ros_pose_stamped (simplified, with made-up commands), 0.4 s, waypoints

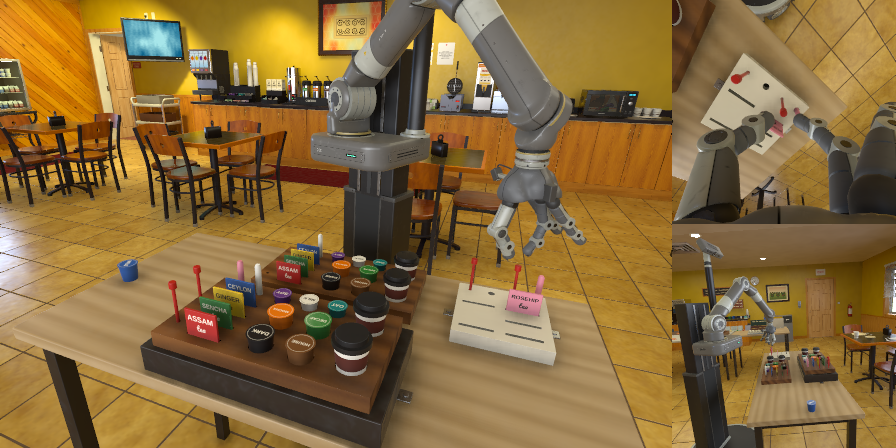R 193 578 146, -5 3 -100, -84 53 6, 25, tips 0 -25 176, 30 122 159, 0 23 178, -30 123 159. Base. Camera 1004 790 478, -69 -62 -36, -67 74 1
pose: {position: {x: 0.1928, y: 0.5780, z: 0.1457}, orientation: {x: 0.483, y: -0.875, z: -0.026, w: 0.017}}
gripper: {position: 0.0251}
thumb: {thumb_x: 0.0000, thumb_y: -0.0253, thumb_z: 0.1757}
index: {index_x: 0.0303, index_y: 0.1222, index_z: 0.1593}
middle: {middle_x: 0.0000, middle_y: 0.0231, middle_z: 0.1784}
ring: {ring_x: -0.0303, ring_y: 0.1228, ring_z: 0.1588}
base: {forward: 0.0000, left: 0.0000, turn_left: 0.000}

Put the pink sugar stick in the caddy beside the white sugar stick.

pose: {position: {x: 0.1790, y: 0.6255, z: 0.1308}, orientation: {x: 0.483, y: -0.875, z: -0.030, w: 0.014}}
gripper: {position: 0.0253}
thumb: {thumb_x: 0.0000, thumb_y: -0.0249, thumb_z: 0.1756}
index: {index_x: 0.0303, index_y: 0.1261, index_z: 0.1553}
middle: {middle_x: 0.0000, middle_y: 0.0224, middle_z: 0.1784}
ring: {ring_x: -0.0303, ring_y: 0.1252, ring_z: 0.1564}
base: {forward: -0.0001, left: 0.0000, turn_left: 0.000}
